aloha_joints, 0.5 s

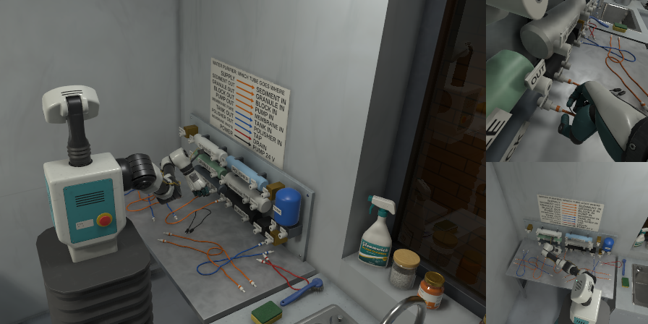R joints 37 31 49 -7 -107 161, 408 -616 892, 19 -40 -90, -98 -9 -17, 7, tips 18 31 107, 18 62 108, 6 44 74, -10 41 64, -22 40 58. Torso joints 397. Base. Camera -1266 177 1970, 77 -46 -44, -49 -87 5
[0.649, 0.533, 0.860, -0.124, -1.859, 2.813, 0.07, 0.018, 0.031, 0.107, 0.018, 0.062, 0.108, 0.006, 0.044, 0.074, -0.010, 0.041, 0.064, -0.022, 0.040, 0.058, 0.397, 0.000, 0.000, 0.000]

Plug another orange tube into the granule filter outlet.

[0.511, 0.363, 1.192, -0.335, -1.954, 2.661, 0.06, 0.018, 0.032, 0.106, 0.018, 0.062, 0.108, 0.006, 0.044, 0.074, -0.010, 0.040, 0.066, -0.021, 0.039, 0.059, 0.397, 0.000, 0.000, 0.000]
